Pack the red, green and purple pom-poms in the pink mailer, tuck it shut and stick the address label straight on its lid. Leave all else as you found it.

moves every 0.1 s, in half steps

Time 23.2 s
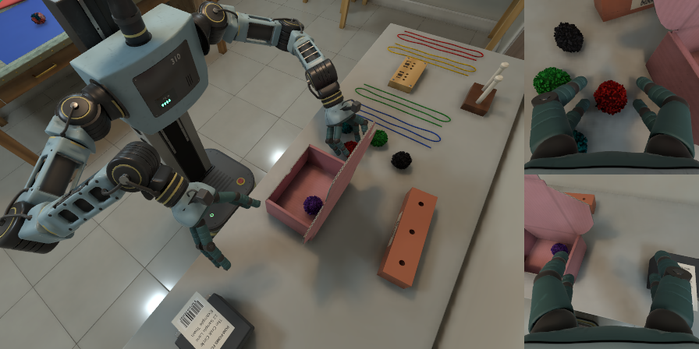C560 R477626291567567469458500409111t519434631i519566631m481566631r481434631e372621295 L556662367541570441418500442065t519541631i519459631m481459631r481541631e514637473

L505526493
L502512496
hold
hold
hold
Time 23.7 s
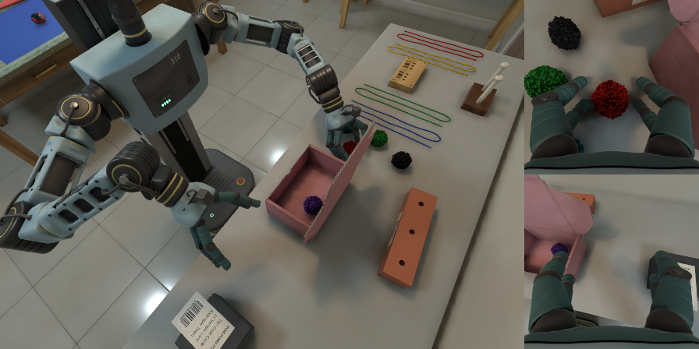C560 R477626291568567469458500409111t519434631i519566631m481566631r481434631e372621295 L557666366541570441418500442065t519541631i519459631m481459631r481541631e514638472

Lt500494500i500506500m500506500r500495500
Lt500488500i500512500m500512500r500489500
Lt500488500i500512500r500489500
Lt500488500i500512500m500512500r500488500
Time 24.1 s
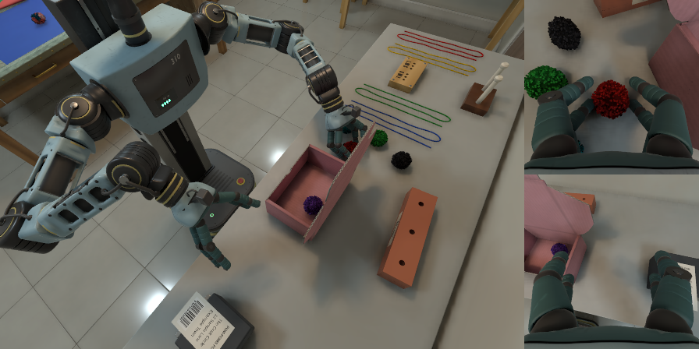C560 R477626291568567469458500409111t519434631i519566631m481566631r481434631e372621295 L557666366541570441418500442044t519529631i519469631m481469631r481532632e514638472

Lt500499500i500502500m500502500r500498500
Lt500495499i500507499m500508499r500492499
Lt500496500i500505500m500506500
hold
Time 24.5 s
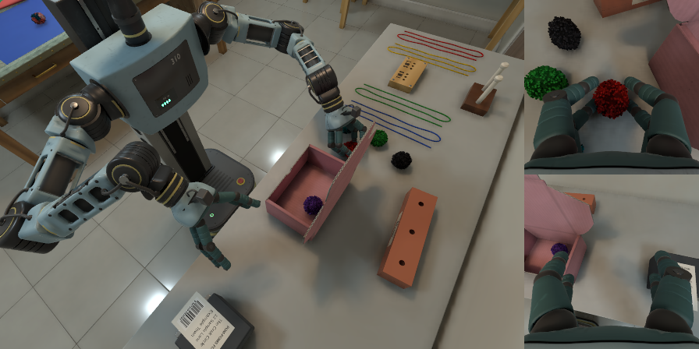C560 R477626291568567469458500409111t519434631i519566631m481566631r481434631e372621295 L557666366541570441418500442032t519524631i519476631m481475631r481525631e514638472

Lt500499500i500503500m500504499
Lt500495499i500508498m500509498r500491498
L497498503t500499500i500501500m500502500r500498500
L497490505m500501500r500498500
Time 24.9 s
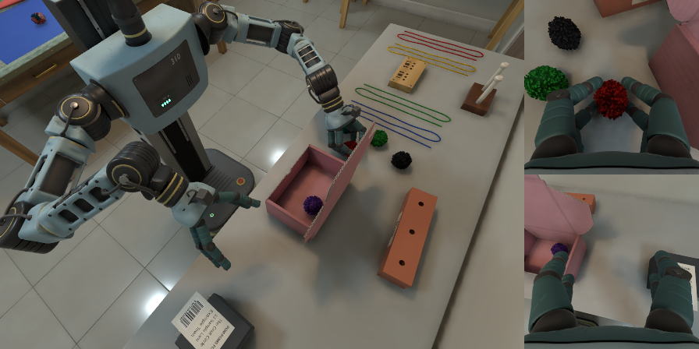C560 R477626291568567469458500409111t519434631i519566631m481566631r481434631e372621295 L557665366541570441418500442024t519521631i519480630m481479631r481522631e514638472

L494480508r500500501
L487460503
L480442496501498502500
L469426477503494503500
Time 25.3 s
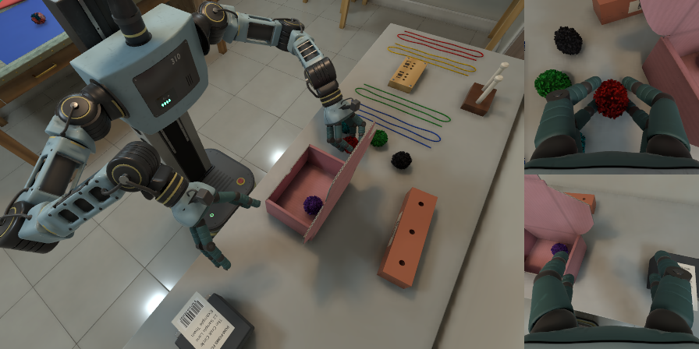C560 R477626291567567469458500409111t519434631i519566631m481566631r481434631e372621295 L555660367541570442418500442027t519521631i519479631m481478631r481523632e515637472

L459416456504492505500
L448416434507490505500
L441422421508488506500r500498499
L435440408509486508500
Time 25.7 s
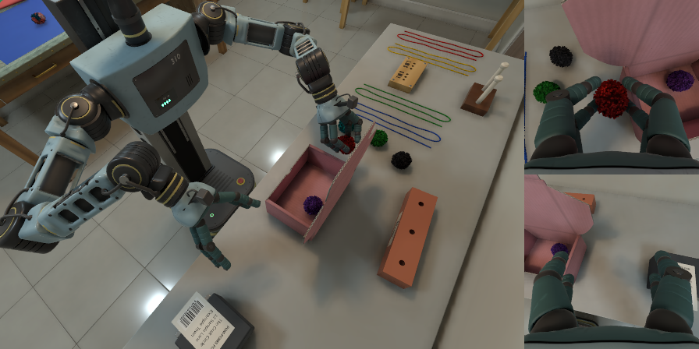C560 R477626291567567469458500409111t519434631i519566631m481566631r481434631e372621295 L546645355543574447423500437027t519522631i519478631m481478631r481522631e518633458

L431460401509486508500
L433482399508486506500
L438498402507488505500
L451506420505490503500
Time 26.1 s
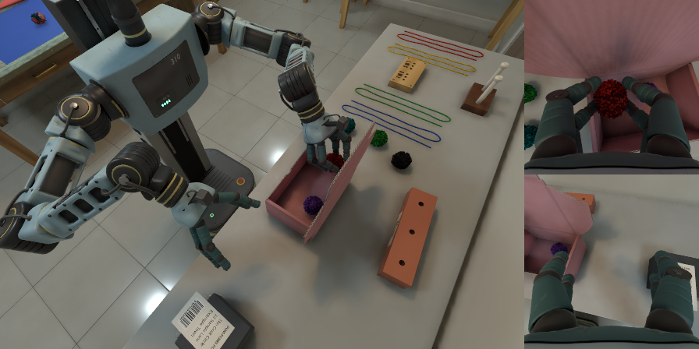C560 R477626291567567469458500409111t519434631i519566631m481566631r481434631e372621295 L536642340543578454427500431027t519522631i519478631m481478631r481522631e515628436

L465508442
L482508470
L492504488
hold
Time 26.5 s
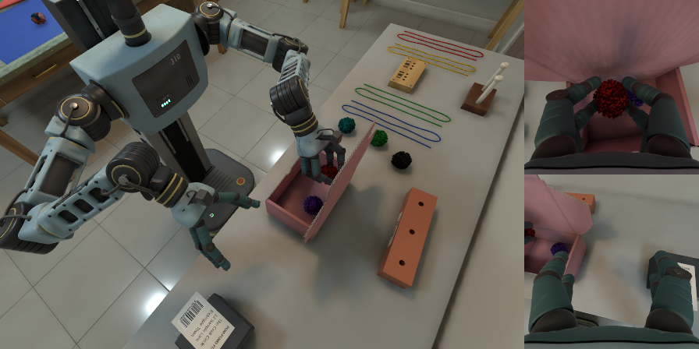C560 R477626291568567469458500409111t519434631i519566631m481566631r481434631e372621295 L532643332544579457429501429027t519522631i519478631m481478631r481522631e512627428

hold
Lm500502499
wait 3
L501498504
Lm500501500
L501498504
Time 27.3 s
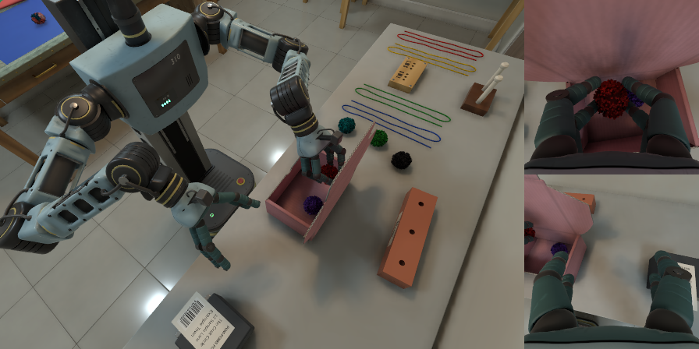C560 R477626291568567469458500409111t519434631i519566631m481566631r481434631e372621295 L532643332544579456429500429027t519522631i519478631m481478631r481522631e512627428

hold
hold
hold
L500510503
L500522503m500501500
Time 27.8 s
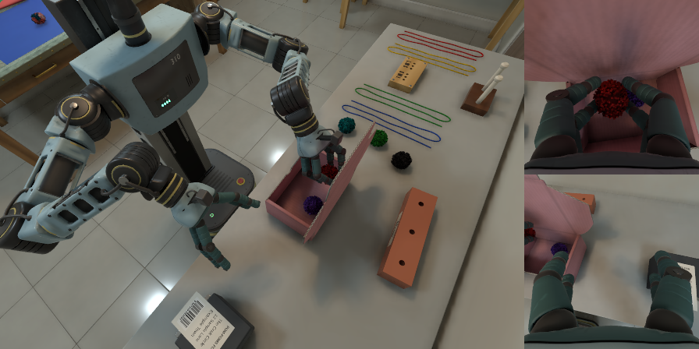C560 R477626291568567469458500409111t519434631i519566631m481566631r481434631e372621295 L532644332544579456429500429027t519522631i519478631m481478631r481522631e512627428

L500544503
L500558503
L498572504e494540511
L498574504
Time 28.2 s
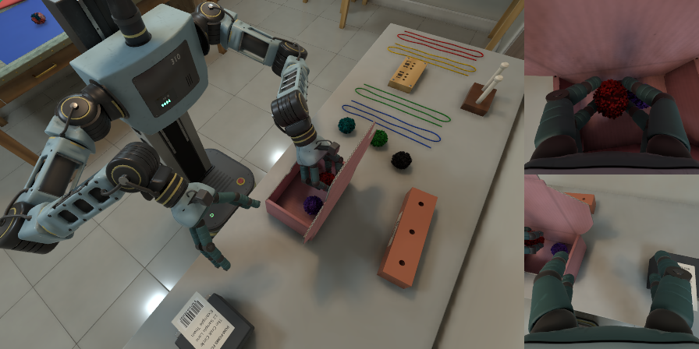C560 R477626291568567469458500409111t519434631i519566631m481566631r481434631e372621295 L532655332544579456429500429027t519522631i519478631m481478631r481522631e512631429

L498566504m500502500
L500554503
L500538503
L500524503
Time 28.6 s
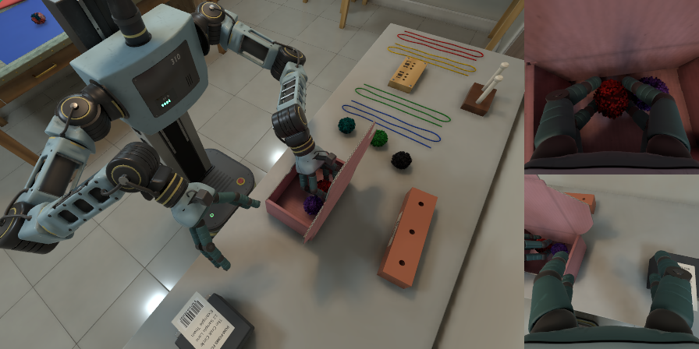C560 R477626291568567469458500409111t519434631i519566631m481566631r481434631e372621295 L532664332544579456429500429027t519522631i519478631m481478631r481522631e511636431

hold
hold
hold
hold
Lt500512500i500488500m500489500r500512500
